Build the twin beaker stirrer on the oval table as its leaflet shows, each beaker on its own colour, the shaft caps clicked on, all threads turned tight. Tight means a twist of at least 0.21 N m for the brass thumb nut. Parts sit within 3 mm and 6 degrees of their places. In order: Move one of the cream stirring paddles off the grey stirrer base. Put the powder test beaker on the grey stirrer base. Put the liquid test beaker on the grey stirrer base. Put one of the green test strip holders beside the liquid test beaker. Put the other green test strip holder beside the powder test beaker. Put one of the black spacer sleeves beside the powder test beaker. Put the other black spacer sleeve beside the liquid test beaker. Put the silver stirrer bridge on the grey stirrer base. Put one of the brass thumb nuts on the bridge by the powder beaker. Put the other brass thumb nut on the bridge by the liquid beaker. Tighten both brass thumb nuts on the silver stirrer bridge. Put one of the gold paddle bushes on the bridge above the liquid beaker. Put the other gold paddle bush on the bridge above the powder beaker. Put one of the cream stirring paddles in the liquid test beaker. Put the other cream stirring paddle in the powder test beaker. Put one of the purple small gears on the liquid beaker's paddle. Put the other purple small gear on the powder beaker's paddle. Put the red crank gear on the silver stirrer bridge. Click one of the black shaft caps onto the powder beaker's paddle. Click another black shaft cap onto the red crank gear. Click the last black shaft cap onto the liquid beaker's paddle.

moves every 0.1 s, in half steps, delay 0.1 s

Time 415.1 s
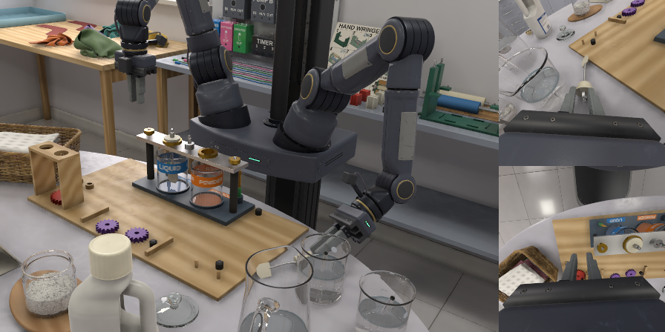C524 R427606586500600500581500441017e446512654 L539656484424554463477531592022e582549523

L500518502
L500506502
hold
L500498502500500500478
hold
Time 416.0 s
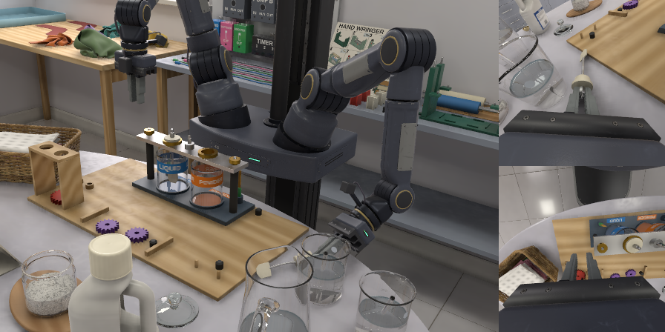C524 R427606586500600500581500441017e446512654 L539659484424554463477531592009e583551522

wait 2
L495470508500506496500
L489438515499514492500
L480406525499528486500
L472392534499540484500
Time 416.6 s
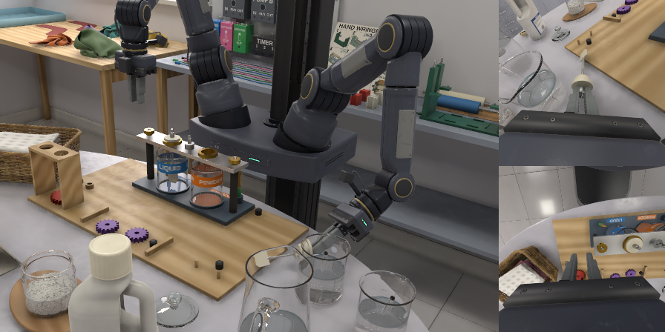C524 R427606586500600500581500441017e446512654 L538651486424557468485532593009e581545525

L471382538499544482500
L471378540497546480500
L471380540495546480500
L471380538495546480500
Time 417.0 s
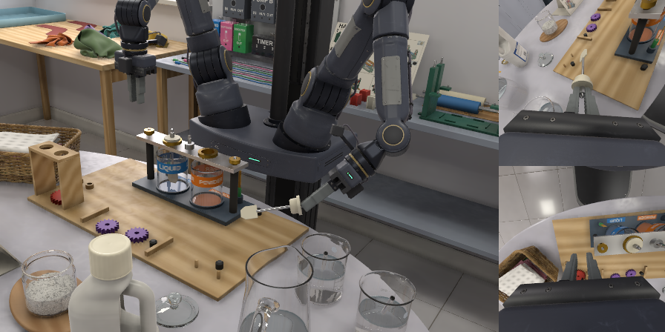C524 R427606586500600501581500441017e446512654 L531624494427568493523534591009e573522547

L473382538493546480500
L472382536491546481500
L471380538491546483500
L471384540489550481500
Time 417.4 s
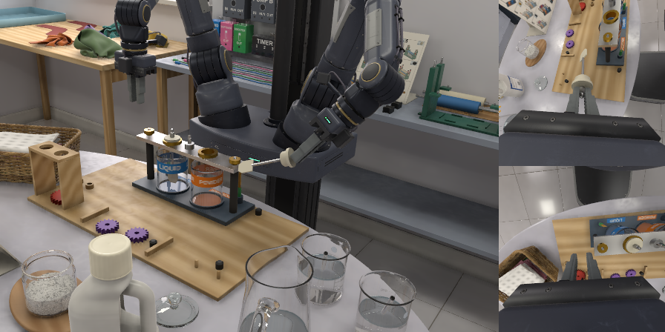C524 R427606586500600500581500441017e446512654 L525600502438578511555533576009e573515562

L465404545482558479500
L459426549478566477500
L456458553474570478500
L456482553473574480500
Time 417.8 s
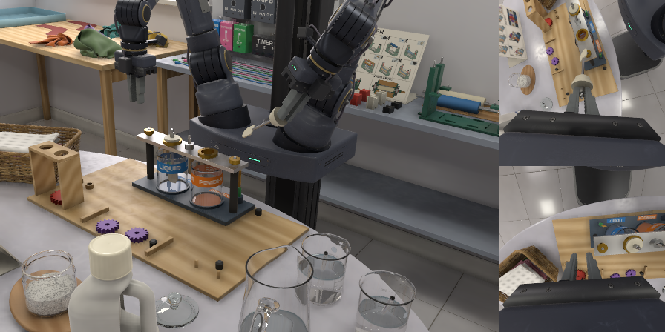C524 R427606586500600500581500441017e446512654 L517585511460589521587530539009e574514567

L456496551471572484500
L455500547469570488500
L453500547465570492500
L453500545466568496500
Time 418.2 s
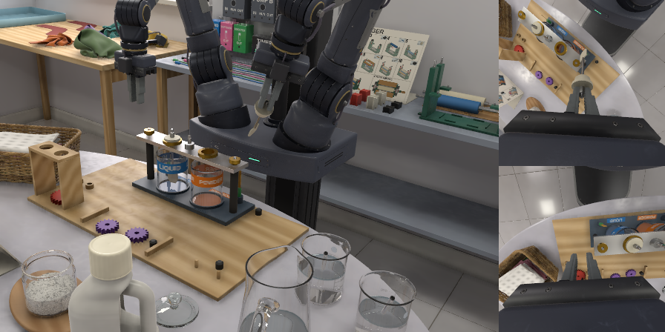C524 R427606586500600500581500441017e446512654 L507585521480597516596523484009e573513567

L451500546464566503500
L449500546464566505500
L447500546467566508500
L447500544469564512500
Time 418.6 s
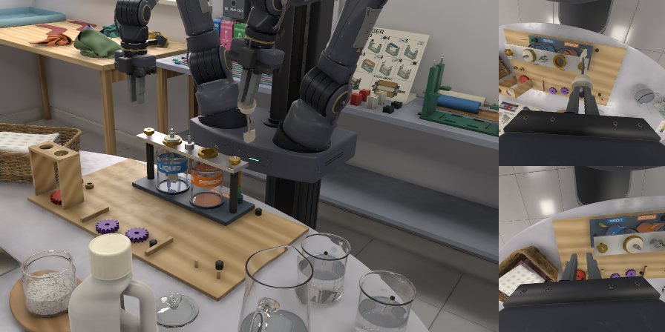C524 R427606586500600500581500441017e446512654 L498585529482598501579515441009e573513569

L445500546469562518500
L443500548471564522500
L441500550476564524500
L445500548480560525500
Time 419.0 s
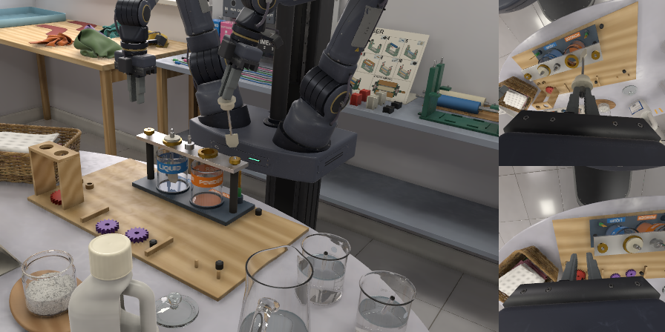C524 R427606587500600500581500441017e446512654 L484585539466593492537505407009e576513571

L453500541484550525500
L464498533489536521500
L481498519495520510500
hold
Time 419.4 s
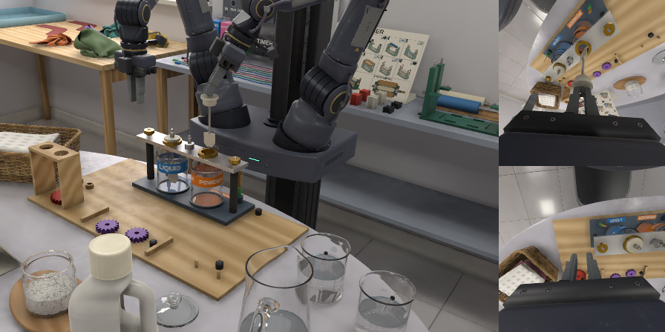C524 R427606586500600500581500441017e446512654 L476586546451587495510500400009e576513572

hold
hold
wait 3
L504498502
hold
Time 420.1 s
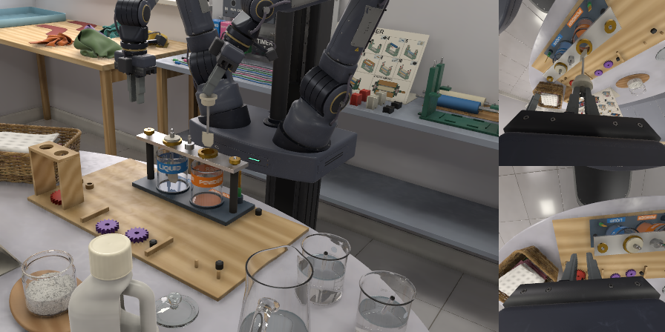C524 R427606586500600500581500441017e446512654 L476586546451587495509500400009e576513572

hold
hold
L502506500500504500500
L502514500498508500500
L502516502
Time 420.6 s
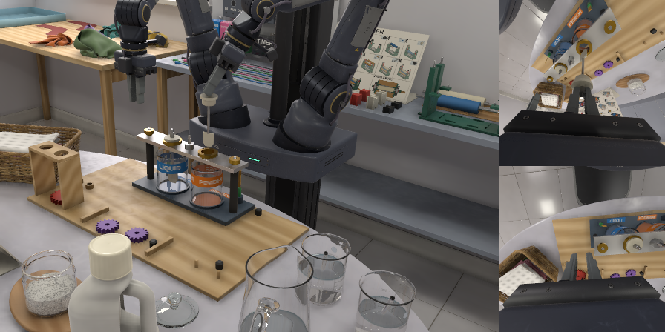C524 R427606586500600500581500441017e446512654 L476587546451587496507500400009e576513572

L502512502
L502508502
L502512502
L502532502
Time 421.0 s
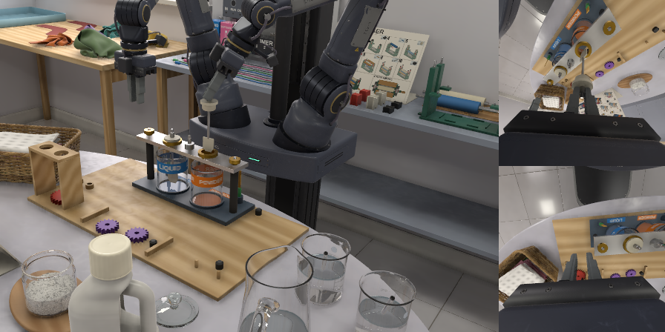C524 R427606586500600500581500441017e446512654 L476589546451587496506499400009e575513571

L502554502
L500570502
L500576502
L502574502
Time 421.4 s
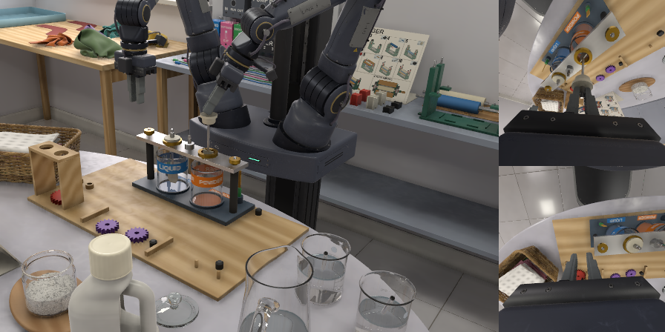C524 R427606586500600500581500441017e446512654 L476599546451587496506499400009e572513568

L502568502
L502550502
L502534502
L502522502
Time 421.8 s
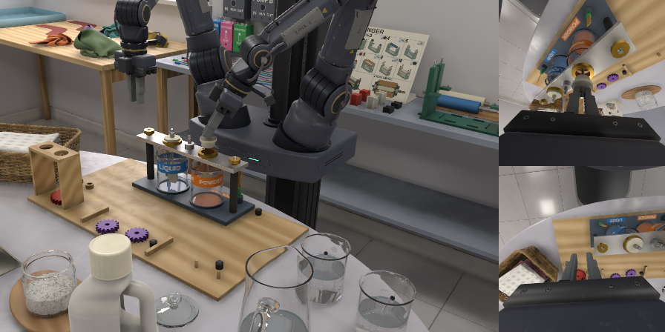C524 R427606586500600500581500441017e446512654 L476614546451587496506499400009e564514561

L500518502
L500520502
L502522502
L502514502
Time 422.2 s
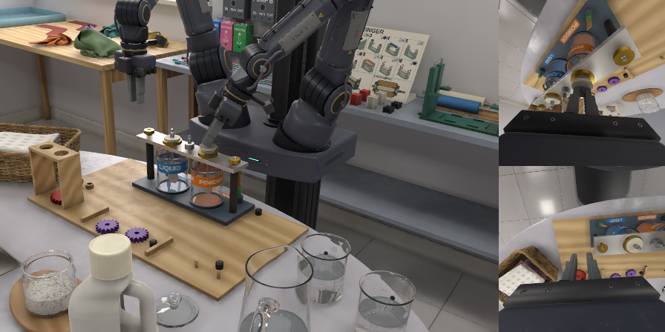C524 R427606586500600500581500441017e446512654 L476619546451587496506499400009e560514559

hold
hold
L500500502500502500510
L500500502500502500508
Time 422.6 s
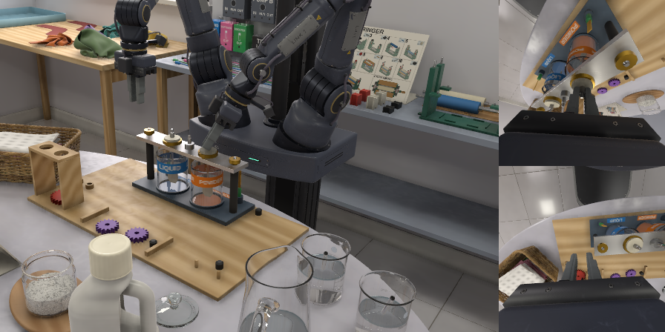C524 R427606586500600500581500441017e446512654 L476620546451587496505499400009e560514558

hold
hold
hold
hold
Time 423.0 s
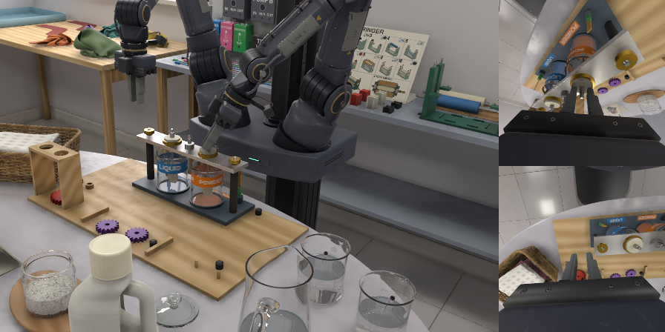C524 R427606586500600500581500441017e446512654 L476620546451587497505499400017e560514558

R500502498500500500504 L502496500
R498514478 L504474498500496500500
R497530452500498500511 L510452493502490496500
R497546428500496500500 L534454476503472484500
